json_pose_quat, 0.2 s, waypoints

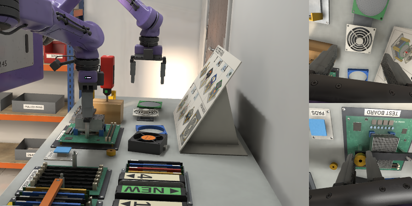R 379 -28 97, 0 0 -100, -47 88 0, 24. L 454 314 136, 0 0 -100, 97 26 0, 94. Base. Camera 869 -1080 415, -26 94 -24, 96 28 4
{"right": {"position": [0.379, -0.028, 0.097], "rotation": [0.001, -0.243, 0.970, 0.001], "gripper": 0.024}, "left": {"position": [0.454, 0.314, 0.136], "rotation": [0.001, 0.610, 0.792, 0.000], "gripper": 0.094}, "base": [0.000, 0.000, 0.000]}

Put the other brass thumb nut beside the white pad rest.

{"right": {"position": [0.379, -0.029, 0.104], "rotation": [0.001, -0.239, 0.971, 0.001], "gripper": 0.015}}
